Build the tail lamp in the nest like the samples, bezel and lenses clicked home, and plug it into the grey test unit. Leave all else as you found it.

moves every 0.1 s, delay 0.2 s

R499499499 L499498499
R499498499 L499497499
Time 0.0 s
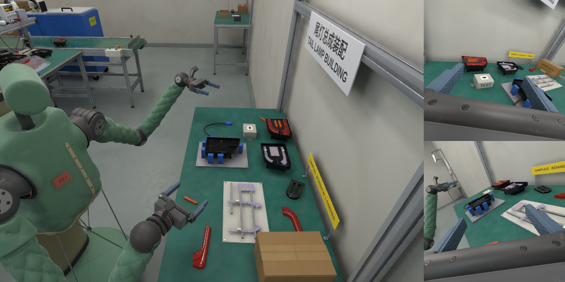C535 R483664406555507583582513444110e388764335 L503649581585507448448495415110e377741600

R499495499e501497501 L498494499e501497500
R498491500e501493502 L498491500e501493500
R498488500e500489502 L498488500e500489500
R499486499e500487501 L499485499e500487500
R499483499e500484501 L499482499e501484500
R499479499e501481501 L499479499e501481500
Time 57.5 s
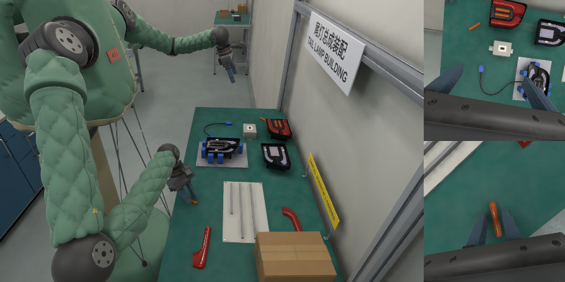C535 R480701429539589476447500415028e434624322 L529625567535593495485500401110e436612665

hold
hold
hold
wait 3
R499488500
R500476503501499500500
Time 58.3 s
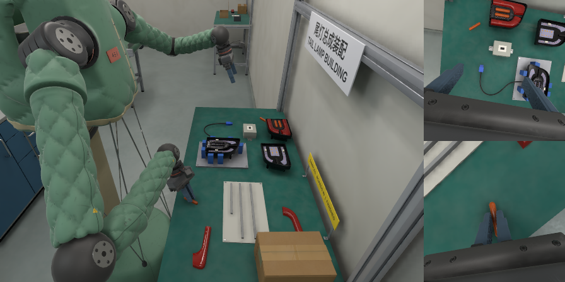C535 R480701429539589476447500415010e434624322 L529625567535593495485500401110e436612665

R505463513500497500500
R510456525500494500500
R516459540500492500500
R520466552500489500500
R522475558500487500500
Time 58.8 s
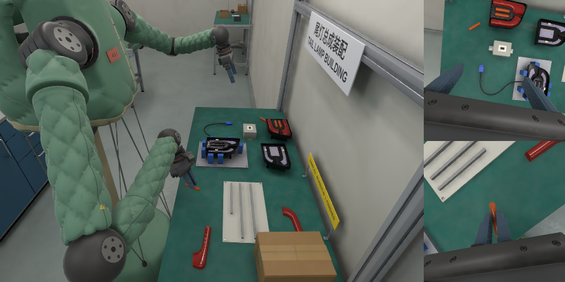C535 R484682440541589480454500411010e444625327 L529625567535593495485500401110e436612665

R524480561500486500500
R524487561500486500500
R523492562500486500500
R523497562501487500500
R523502561501488500500
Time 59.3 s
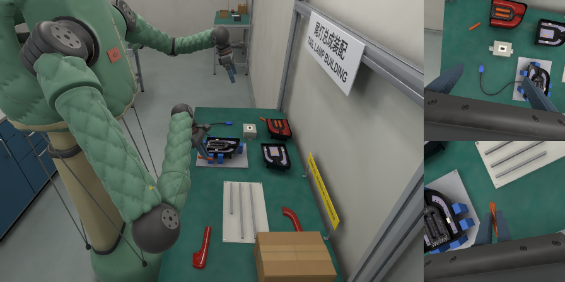C535 R497674473544589489478499402010e469633354 L529625568535593495485500401110e436612665

R522508558501490499500
R519512549501493499500
R513515534501495500500
R507515519500497500500
R501509506
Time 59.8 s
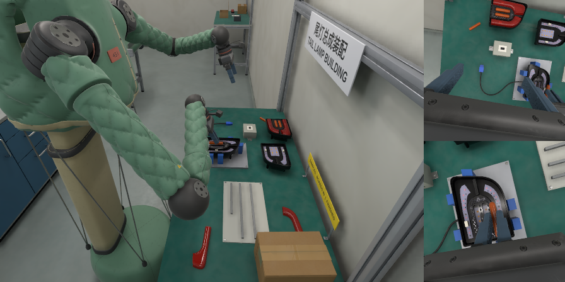C535 R508679501545589497494500400010e483637377 L529626568535593495485500401110e436612665

R499503500
hold
hold
hold
R500501499501500499500
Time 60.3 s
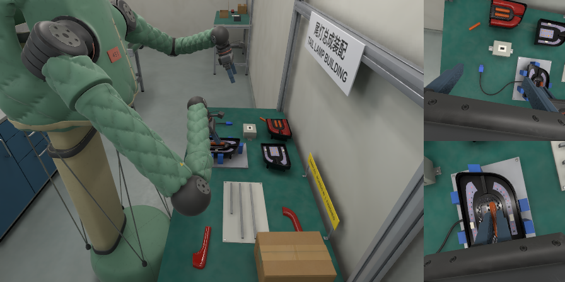C535 R509682503545589497495500400010e483638379 L529625567535593495485500401110e436613665

R499503498
R499504498
R499504499
R499504499
R498503499
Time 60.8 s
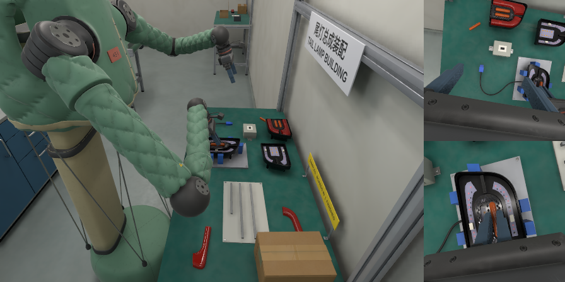C535 R509684503546589498495501400010e482639378 L529625567535593495485500401110e436613665

R499502499
R499501499
R499500499500500500510
R499500499500500500504
hold
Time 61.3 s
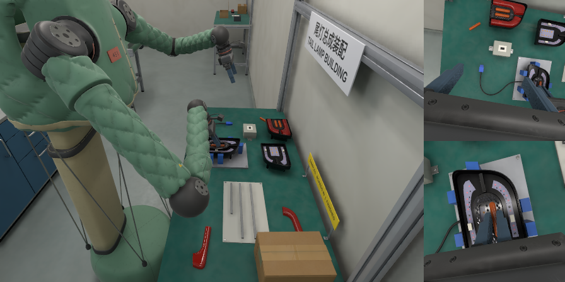C535 R509685503546589498495500400019e482639378 L529625568535593495485500401110e436612665

hold
hold
R498496499
R498493499
R499492499
R500493499500500500486
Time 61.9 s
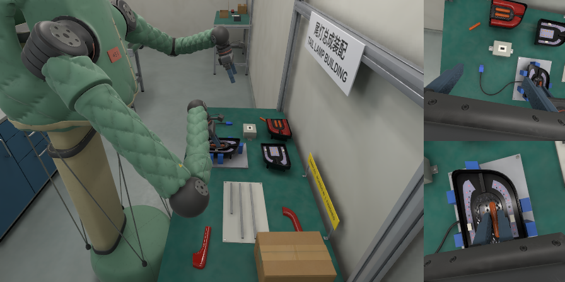C535 R509684503546589498495500400014e482639378 L529625568535593495485500401110e436613665

R500495499
R500497500
R501498500
hold
R500499499
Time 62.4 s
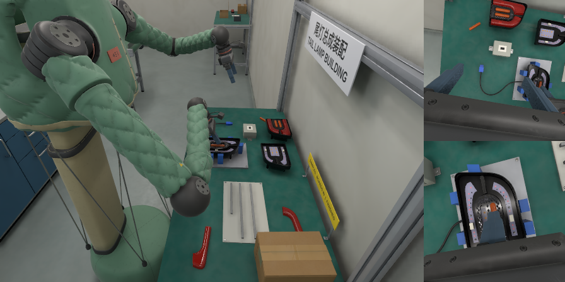C535 R509682503546589498495500400000e482638378 L529625568535593495485500401110e436613665

hold
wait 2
R499501499
R498503499
R498503499
R499502499
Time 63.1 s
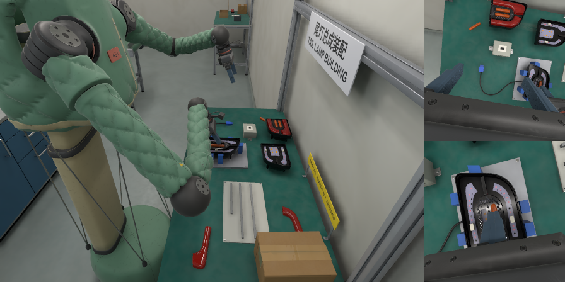C535 R509683503546589498495500400000e482638378 L529625568535593495485500401110e436613665

R500504499
R500506499
R501510499
R502513498
R502514498
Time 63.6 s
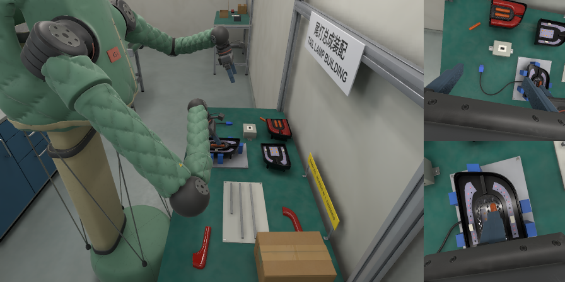C535 R509684503546589498495501400000e482638378 L529625567535593495485500401110e436612664

R503516498
R503517498
hold
hold
R501508499 L508504503500499501472
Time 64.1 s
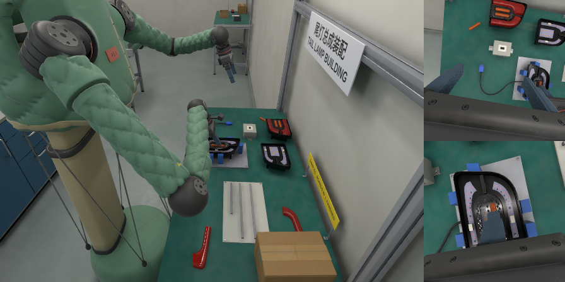C535 R509684503546589498495501400000e482638378 L529625567535593495485500401110e436613664

R499499498 L517512507499498501500
R498490496 L528521511499495503500
R498481492501502500500 L535528514498491505500
R495475477503505501500 L539533516497487506500e515523480
R493475461505509502530 L541538518497484507500e518526476
